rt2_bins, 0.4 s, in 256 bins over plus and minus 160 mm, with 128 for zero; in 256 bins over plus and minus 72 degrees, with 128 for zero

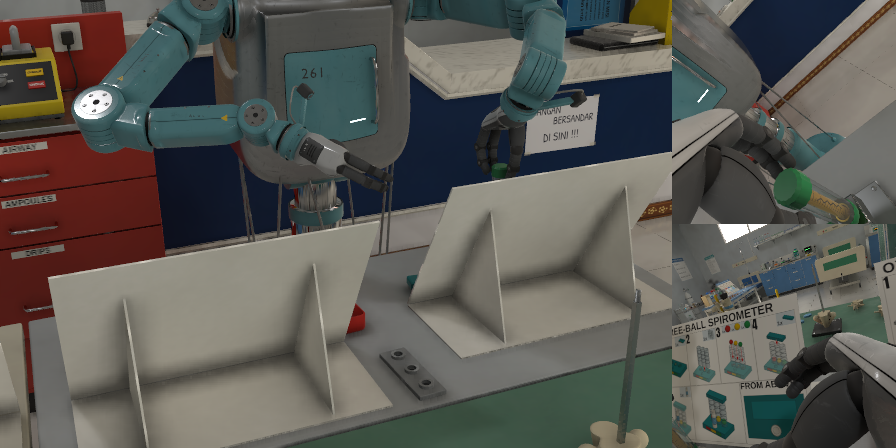R 457 -50 215, 7 86 -50, 100 -8 0, 58, tips 15 10 124, 24 83 125, 6 83 125. L 480 182 195, 0 -2 -100, 100 7 -1, 43, tips 15 -18 124, 24 -76 126, 7 -76 125. Base. Camera 1703 -603 684, -86 33 -38, 37 93 -3

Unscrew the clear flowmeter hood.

0 128 128 128 128 128 128 100 128 128 128 128 128 128 128 128 128 128 128 128 128 128 112 140 128 128 128 128 128 128 128 128 128 128 128 128
